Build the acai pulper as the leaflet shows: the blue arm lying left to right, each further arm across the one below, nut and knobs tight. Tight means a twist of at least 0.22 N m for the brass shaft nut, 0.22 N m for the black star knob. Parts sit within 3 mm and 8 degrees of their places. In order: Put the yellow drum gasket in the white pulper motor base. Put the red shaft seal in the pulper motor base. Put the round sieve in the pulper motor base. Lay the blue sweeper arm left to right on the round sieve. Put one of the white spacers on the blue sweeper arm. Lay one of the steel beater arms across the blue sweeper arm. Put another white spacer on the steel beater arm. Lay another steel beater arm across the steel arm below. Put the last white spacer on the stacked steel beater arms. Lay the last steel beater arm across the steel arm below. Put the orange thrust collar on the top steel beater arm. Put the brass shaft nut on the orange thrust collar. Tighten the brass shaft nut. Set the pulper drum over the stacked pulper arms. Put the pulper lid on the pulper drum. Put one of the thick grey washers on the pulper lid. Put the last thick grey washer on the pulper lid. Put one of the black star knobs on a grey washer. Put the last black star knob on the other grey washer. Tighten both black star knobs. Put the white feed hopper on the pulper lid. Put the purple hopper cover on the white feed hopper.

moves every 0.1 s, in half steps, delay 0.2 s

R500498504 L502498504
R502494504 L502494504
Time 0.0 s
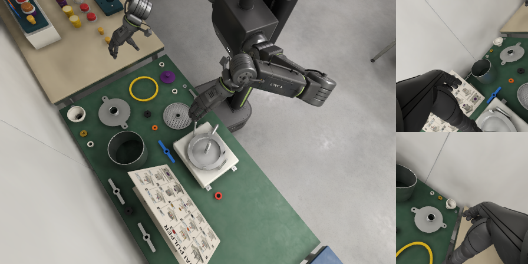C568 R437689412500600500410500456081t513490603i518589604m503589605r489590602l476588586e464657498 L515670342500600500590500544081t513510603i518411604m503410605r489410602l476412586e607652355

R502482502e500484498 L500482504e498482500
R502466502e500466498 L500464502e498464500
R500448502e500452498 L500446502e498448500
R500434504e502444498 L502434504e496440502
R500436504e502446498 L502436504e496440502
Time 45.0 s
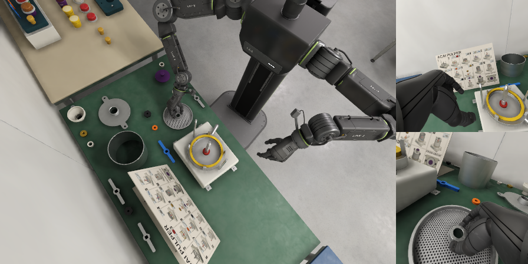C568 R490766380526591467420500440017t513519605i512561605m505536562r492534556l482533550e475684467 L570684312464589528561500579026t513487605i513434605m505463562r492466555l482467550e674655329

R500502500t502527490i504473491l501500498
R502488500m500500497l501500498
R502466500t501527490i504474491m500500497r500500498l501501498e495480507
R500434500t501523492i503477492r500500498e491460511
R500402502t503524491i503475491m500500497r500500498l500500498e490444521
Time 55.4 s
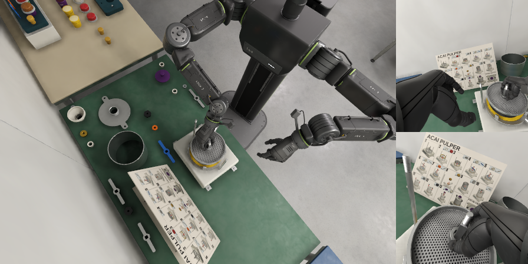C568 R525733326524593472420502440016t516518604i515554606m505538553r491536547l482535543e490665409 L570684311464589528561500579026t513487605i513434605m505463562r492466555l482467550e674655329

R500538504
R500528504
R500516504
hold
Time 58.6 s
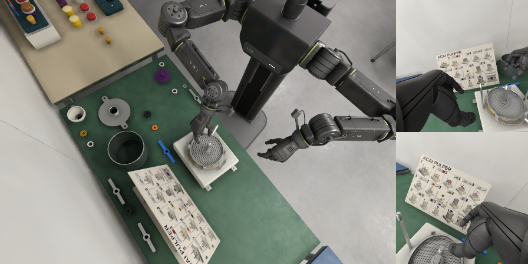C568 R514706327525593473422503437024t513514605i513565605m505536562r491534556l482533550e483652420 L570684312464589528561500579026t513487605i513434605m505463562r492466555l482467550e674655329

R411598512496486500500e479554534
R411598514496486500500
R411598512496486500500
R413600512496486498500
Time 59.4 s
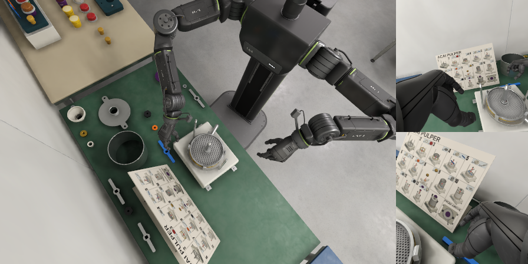C568 R484739330531592474434501425024t513514605i513565605m505536562r491534556l482533550e479670428 L569684312464589528561500579026t513487605i513434605m505463562r492466555l482467550e675655329

R482568504498492500500
R494538503
hold
R500502502
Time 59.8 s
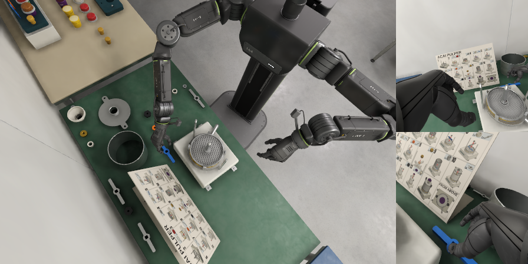C568 R478754331533591475439501421024t513514605i513565605m505536562r491534556l482533550e481676424 L570684311464589528561500579026t513487605i513434605m505463562r492466555l482467550e675655329

hold
hold
R502510502t500502500i500499500
R502522502t500501500
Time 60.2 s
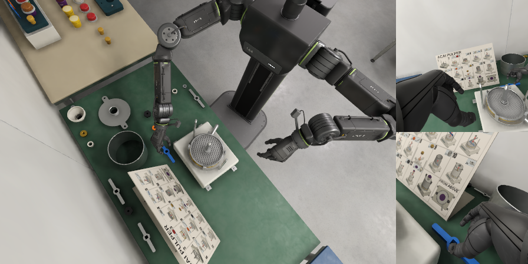C568 R478755331532591475439500421024t513514605i513565605m505536562r491534556l482533550e481676424 L570684312464589528561500579026t513487605i513434605m505463562r492466555l482467550e675655329

R502532504500502500500
R502536502t499500500i500499500
R502536502
R502534502
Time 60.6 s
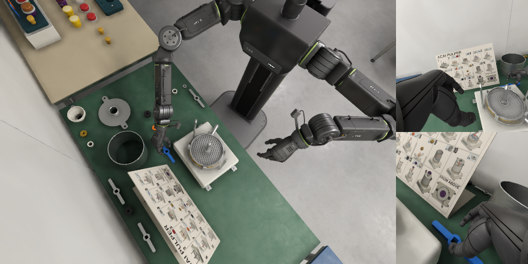C568 R478759330532591475438500421023t513515605i513564605m505536562r491534556l482533550e482679423 L570684312464589528561500579026t513487605i513434605m505463562r492466555l482467550e675655329

R500530504
R502524504
hold
R500506504
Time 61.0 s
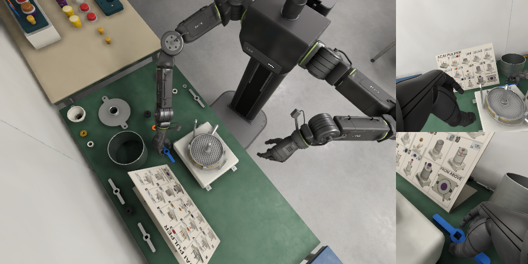C568 R478766330532591475438500421022t512515604i513563605m505536562r491534556l482533550e485684422 L570684312464589528561500579026t513487605i513434605m505463562r492466555l482467550e675655329

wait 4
Rt500501500
R502500502
R504500502
hold
hold
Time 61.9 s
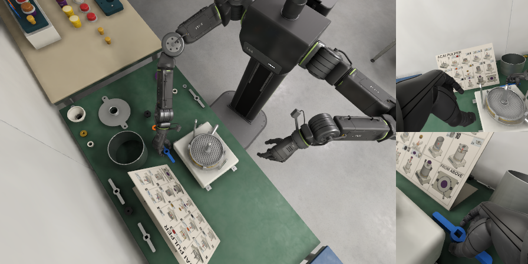C568 R478767330532591475438500421022t513515605i513563605m505536562r491534556l482533550e485684421 L570684312464589528561500579026t513487605i513434605m505463562r492466555l482467550e675655329

R502500504
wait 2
Rt500503500i500497500
Rt500505500i500495500
hold
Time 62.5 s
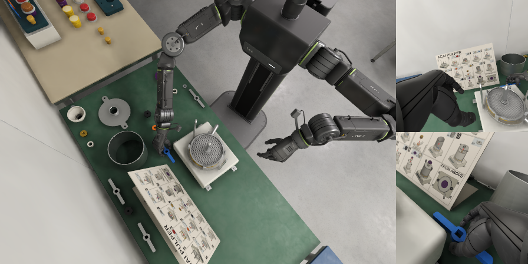C568 R478767330532591475438500421021t513516605i513563605m505536562r491534556l482533550e485684421 L570684312464589528561500579026t513487605i513434605m505463562r492466555l482467550e675655329

Rt500505500i500494500
Rt500504500i500494500
Rt500502500i500494500
R500498504t500503499i501495499e502496496
R501482506t500509498i501490497m500500498r500500498l500500499e494486503
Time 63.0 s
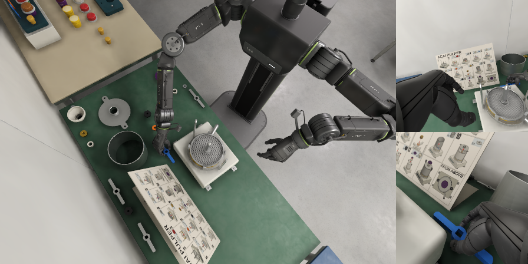C568 R478767330532591475438500421015t513520605i513559606m505536562r491534556l482533550e485684421 L570684312464589528561500579026t513487605i513434605m505463562r492466555l482467550e675655329

R497462512t501514496i502486495m500500497l500500498e483472514
R489436529t501513497i501489497r500500497l501500498e467454537
R478422550t501508498i501495499m500500497l501500498
R468418571t501509498i501493498m500500497r500500498l501501498
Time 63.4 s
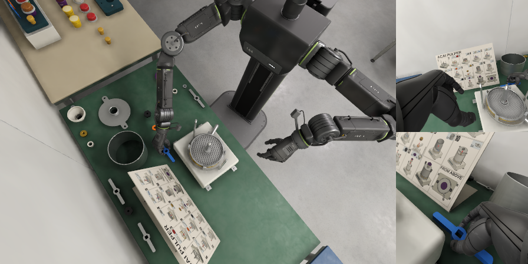C568 R477763331532591475438500421013t513521604i513557605m506536560r492534554l482533548e483681424 L570684311464589528561500579026t513487605i513434605m505463562r492466555l482467550e675655329

R461420584t501510498i501491498r500500498
R458426590t501511497i501489497m500500497r500500498l500500498
R458432588t501512497i501487497r500500498l500500498
R465444579t501513497m500500497r500500498
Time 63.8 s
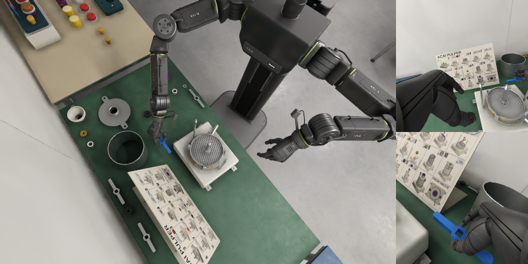C568 R472751340531591475438500422013t513521604i513558605m506536557r492534552l482534546e476673435 L570684312464589528561500579026t513487605i513434605m505463562r492466555l482467550e675655329

R472454565r500500498l500500498
R484472542m500501498r500501498l500501498e494484541
Ri502487496e498496520
Rt501511497i501489497r500501499
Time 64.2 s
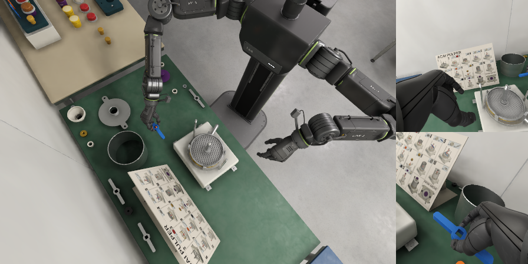C568 R465741354532591474438500422013t513522604i513557605m506536554r492534549l482534544e472664448 L569684312464589528561500579026t513487605i513434605m505463562r492466555l482467550e675655329

Rt501506498i501493498r500501499
Rt501505499i501495499m500500501l500500501
Rr500501500
Rt500506499m500500502r500500501 B500503498
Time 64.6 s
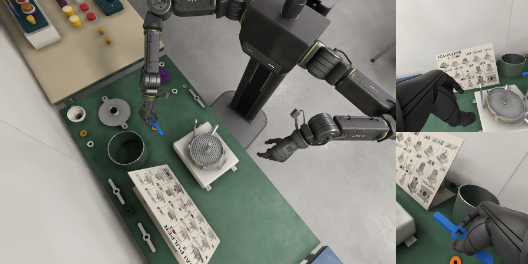C568 R464740356532591475438500421014t513521604i512557605m506537553r492535548l482535543e472664451 L569684312464589528561500579026t513487605i513434605m505463562r492466555l482467550e674655329

B500510492
B500521483
B501532474
R508496497 B502543466
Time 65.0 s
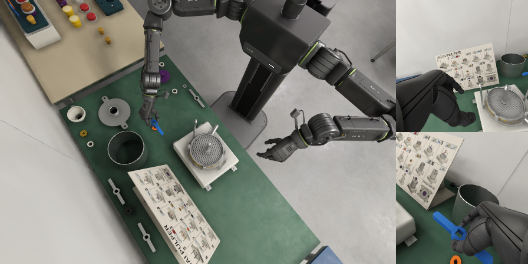C568 R465740357532591474437500422014t513521604i513558605m506537555r492535548l482535544e476664452 L569684311465589528562500578026t513487605i513434605m505463562r492466555l482467550e675655324

B502551460
B503557454
B503561450
B504564448
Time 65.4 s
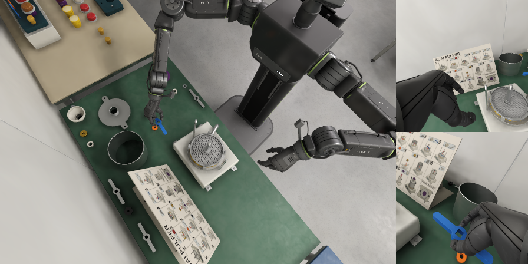C568 R471739358529591471429500429014t513521604i513558605m506537555r492535549l482535544e493664451 L570684301468589532570500571026t513487605i513434605m505463562r492466555l482467550e676655302

B504565449
B503563450
B503558453
B503552458
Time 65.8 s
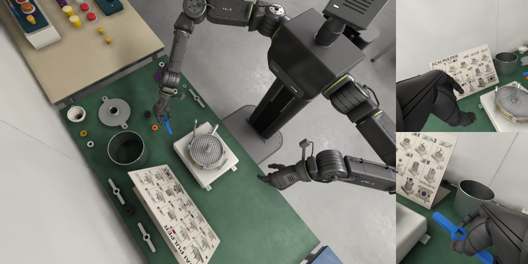C568 R478739359525591467420500440014t513521604i513558605m506537555r492535549l482535544e510664449 L569684289472589536579500561026t513487605i513434605m505463562r492466555l482467550e674655279

B502545464
B501535471
B500524480
B500513490
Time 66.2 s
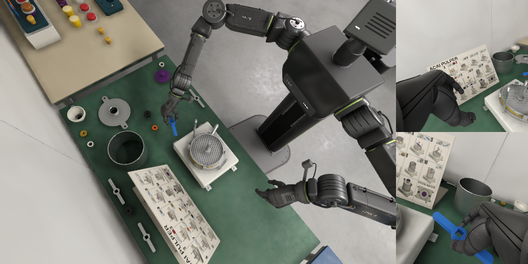C568 R486740358520591465413500451014t513521604i513558605m506537555r492535549l482535544e531664443 L566684277478589540587500550026t513487605i513434605m505463562r492466555l482467550e668655251

hold
hold
hold
hold
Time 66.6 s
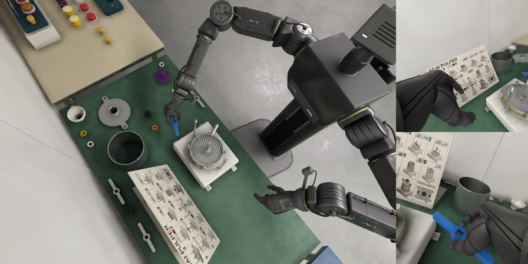C568 R488739359519591464411500454014t513521604i513558605m506537555r492535549l482535544e533664442 L565684275479589540588500547026t513487605i513434605m505463562r492466555l482467550e668655248

hold
Rt502506499r500500501l501499501
hold
hold
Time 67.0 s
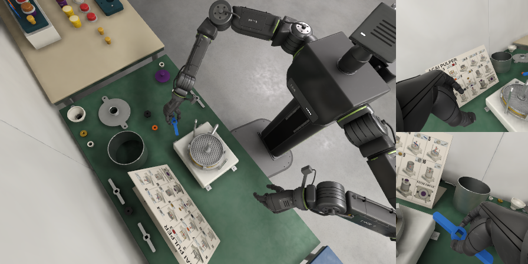C568 R487740359519591464411500454014t513521604i513558605m506537555r492535549l482535544e533664442 L565684275479589540588500547026t513487605i513434605m505463562r492466555l482467550e668655248

R502474502
R502446502
R502410500
R504386500
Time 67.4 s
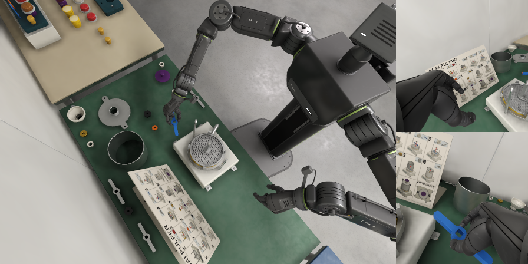C568 R487738359519591464411500454014t514521604i513558605m506537555r492535549l482534545e534662443 L565684275479589540588500547026t513487605i513434605m505463562r492466555l482467550e668655248

R504368500t499507499i500494499e514444525
R506362499t500508498i501492498r500500499e514438517
R515360491t500509498i501491498m500500499l500501499
R532368477500498500500t501510497i502489497r499501498
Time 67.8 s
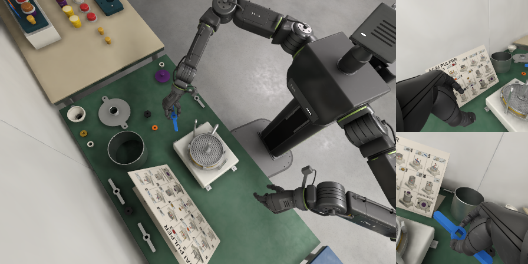C568 R487718359519591464411500454014t514521604i513558605m506537555r492535549l482534545e536653448 L565684275479589540588500547026t513487605i513434605m505463562r492466555l482467550e668655248

R556392455500490500500t501512497i501488497m500500498
R578420435500480500500t501513497i502487497l500501499
R595452419500472498500e492468461
R605476412500468498500r500500499
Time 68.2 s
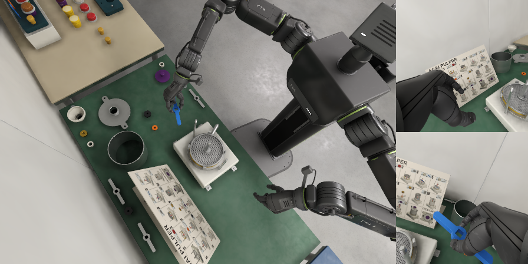C568 R493698354519591464413499451013t514521604i513557605m506537554r491536548l482535544e537645448 L565684275479589540588500547026t513487605i513434605m505463562r492466555l482467550e668655248

R609494412500468498500
R609508412500468500500
R601534421500468500500e482498431
R588558430500470500500e480514432
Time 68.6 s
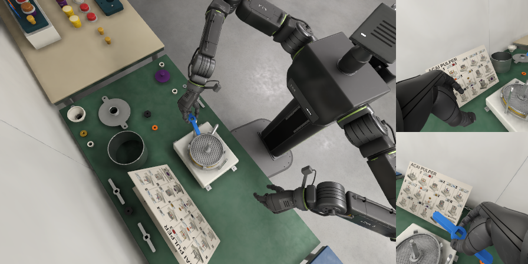C568 R511694339526591469423500437013t514522604i514558606m506537553r491536547l482535543e535641439 L565684275479589540588500547026t513487605i513434605m505463562r492466555l482467550e668655248

R560574452498474498500e481530447
R534576475498478498500
R513556493
hold
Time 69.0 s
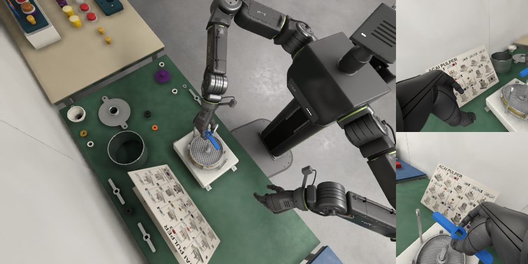C568 R524701328530592474434500425013t514522604i514558606m506537553r491536547l482535543e533643430 L565684275479589540588500547026t513487605i513434605m505463562r492466555l482467550e668655248

R502508504500498500500t501508498i500491498
Rt501505499i500494499
Rm500500501r500500501l500499501
Rt500505499m500500502
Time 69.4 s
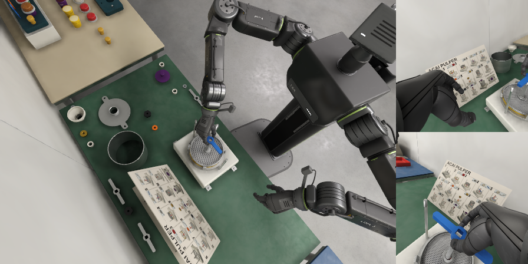C568 R526709327532591475438500421013t514522604i513558606m506537553r491536547l482535543e531647428 L565684275479589540588500547026t513487605i513434605m505463562r492466555l482467550e668655248

R500506502r500499502
R502518500
R502532500500502500500
R502544500
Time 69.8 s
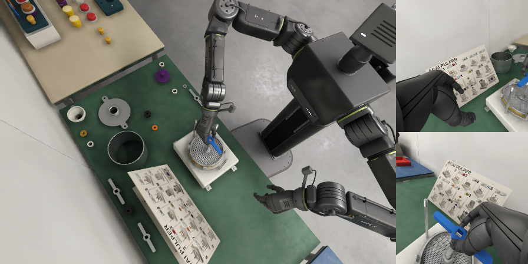C568 R526709327532591475438501421014t514521604i513558606m506537555r491535549l482535544e531648428 L565684275479589540588500547026t513487605i513434605m505463562r492466555l482467550e668655248

R502552502
R502556502
R502558504e495530488
R502558504e495532488
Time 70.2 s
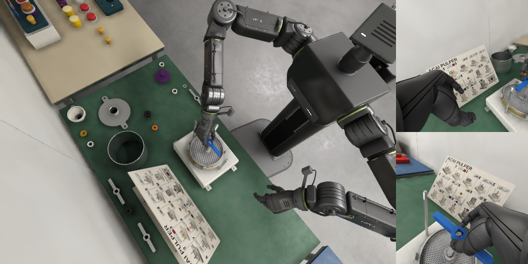C568 R526717326532591475438501422014t514521604i513558606m506537555r491535549l482534544e530652427 L565684275479589540588500547026t513487605i513434605m505463562r492466555l482467550e668655248

R502560504e497532488
R502558502 Le496496500
R500556502
R502550502t500506499i501493498l501500501
